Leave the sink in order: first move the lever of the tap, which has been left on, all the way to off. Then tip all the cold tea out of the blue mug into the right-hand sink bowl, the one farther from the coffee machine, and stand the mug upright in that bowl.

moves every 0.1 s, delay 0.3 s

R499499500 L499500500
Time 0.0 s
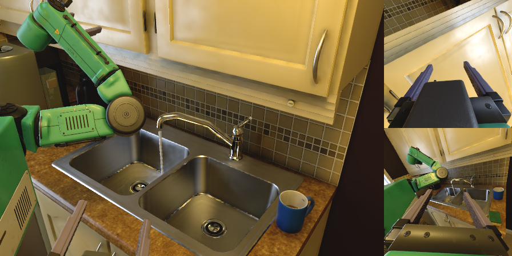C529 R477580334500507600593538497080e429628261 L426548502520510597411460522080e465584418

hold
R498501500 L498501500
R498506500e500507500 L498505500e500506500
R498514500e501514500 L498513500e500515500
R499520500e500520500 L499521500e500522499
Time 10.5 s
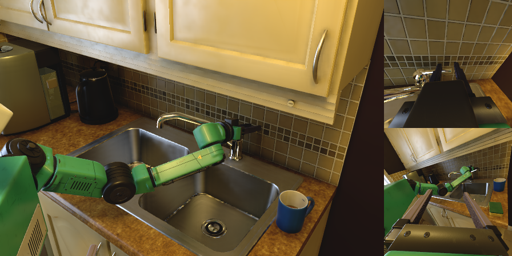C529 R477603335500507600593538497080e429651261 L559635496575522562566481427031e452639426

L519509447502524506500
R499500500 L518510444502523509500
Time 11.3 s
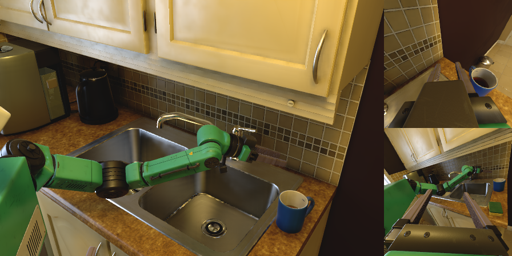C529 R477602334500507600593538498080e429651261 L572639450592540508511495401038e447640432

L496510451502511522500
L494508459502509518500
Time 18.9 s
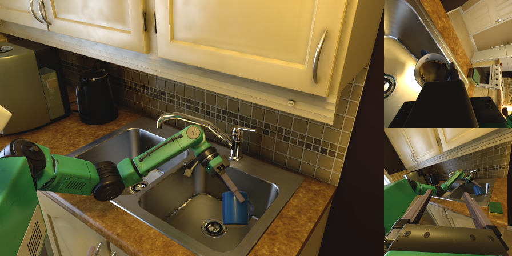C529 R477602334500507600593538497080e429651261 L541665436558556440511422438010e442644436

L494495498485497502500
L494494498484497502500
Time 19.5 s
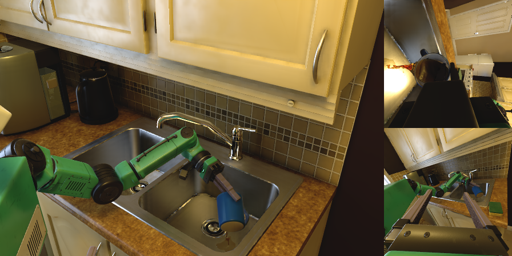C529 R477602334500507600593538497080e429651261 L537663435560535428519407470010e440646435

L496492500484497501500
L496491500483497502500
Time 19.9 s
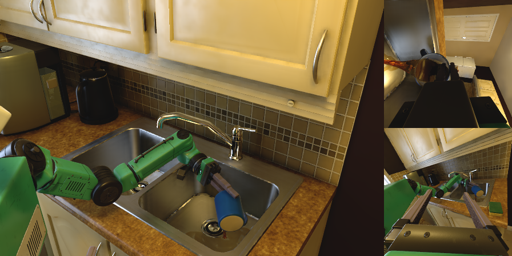C529 R477602334500507600593538497080e429651261 L536661435563520424522403493010e440647434

L497491501485498502500
L498493500488498501500
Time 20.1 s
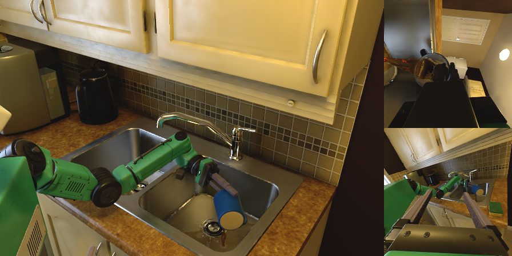C529 R477602334500507600593538497080e429651261 L536659435564511424524403506010e439648433

L498495500492499500500
L498496500495499500500
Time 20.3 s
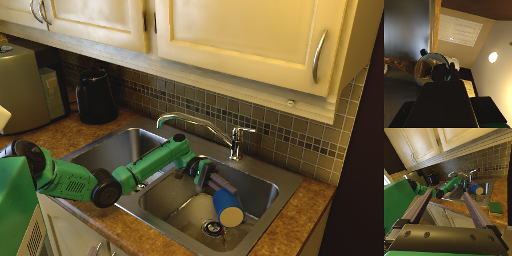C529 R477602334500507600593538497080e429651261 L535658435565503424526405518010e439648433

hold
hold
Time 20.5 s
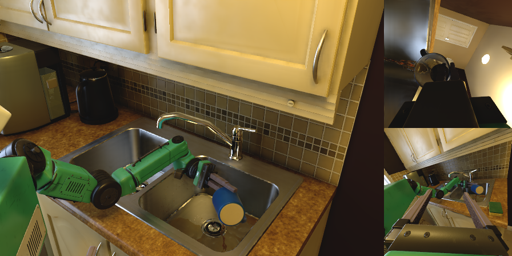C529 R477602334500507600593538497080e429651261 L535657435566498425526407526010e439649432

hold
hold
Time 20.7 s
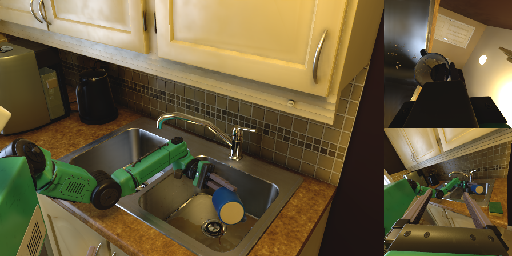C529 R477602334500507600593538497080e429651261 L535656436566496425526408528010e439649432

L499499499
L500499499499500500500
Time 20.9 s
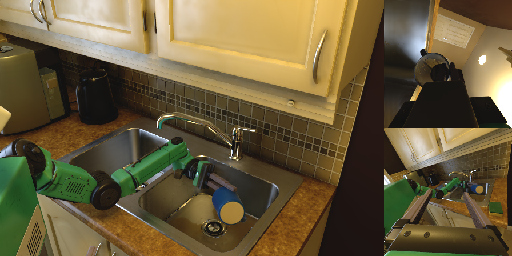C529 R477602334500507600593538497080e429651261 L535656436566496425526408528010e439649432

hold
hold
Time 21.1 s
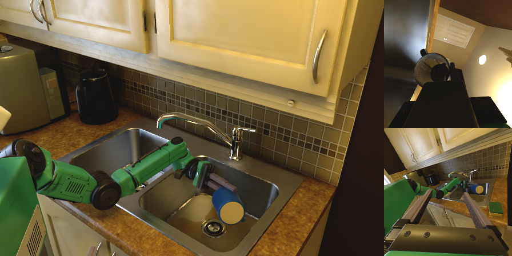C529 R477602334500507600593538497080e429651261 L535656436566496425526408528010e439649432

hold
L498500501503500501500
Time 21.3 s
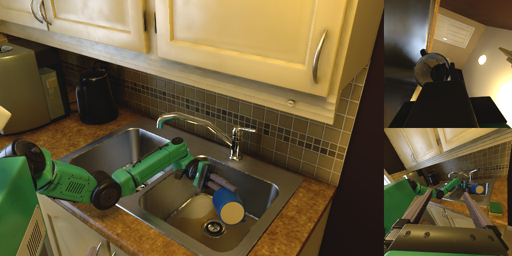C529 R477602334500507600593538497080e429651261 L535657436566496425526408529010e439649432

L497503504508500501500
L496508508515500502500
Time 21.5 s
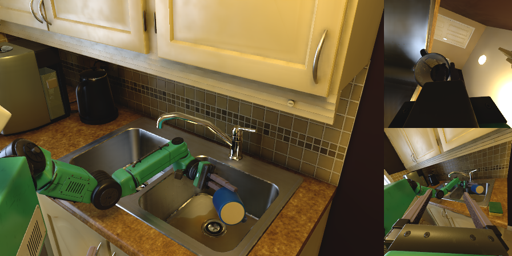C529 R477602334500507600593538497080e429651261 L535657436566496425526408529010e439649432

L496512512521499504500
L495516517526499505500
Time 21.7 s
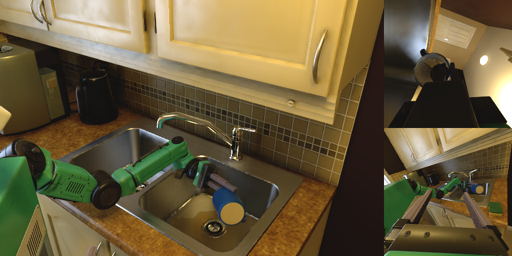C529 R477602334500507600593538497080e429651261 L535657436566499425527407525010e439649432

L495517519529499504500
L495517520530500504500
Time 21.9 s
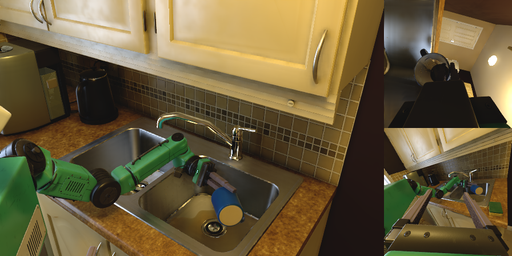C529 R477602334500507600593538497080e429651261 L535660438566510426529405513010e438649434

L494518521530500504500
L494519522529500504500
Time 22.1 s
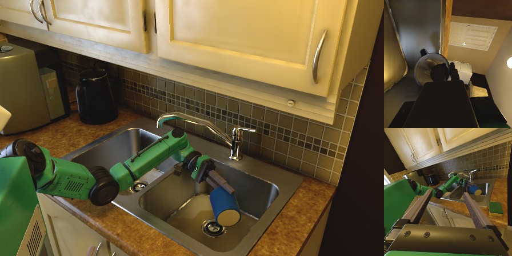C529 R477602334500507600593538497080e429651261 L534664442566528430532406493010e437648435

L494518523529500504500
L494518524530501503500
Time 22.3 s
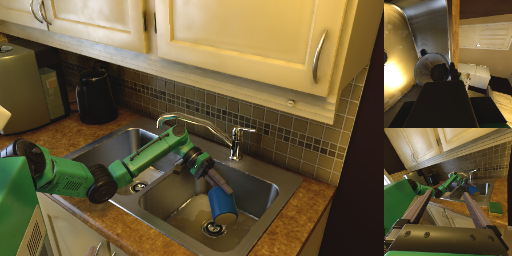C529 R477602334500507600593538497080e429651261 L533668447565545439535411471010e435648437

L494518524530502502500
L493518525530503502500
